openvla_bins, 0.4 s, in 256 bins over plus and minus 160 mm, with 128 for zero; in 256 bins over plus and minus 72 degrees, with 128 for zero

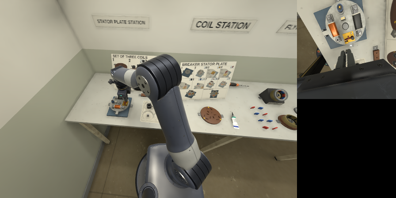R -159 0 709, 0 61 79, 9 -79 61, 8. Base. Head 6 53. Camera 1531, 0 -61 -79

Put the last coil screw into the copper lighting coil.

104 152 134 128 128 128 0 128 128 128 128 128
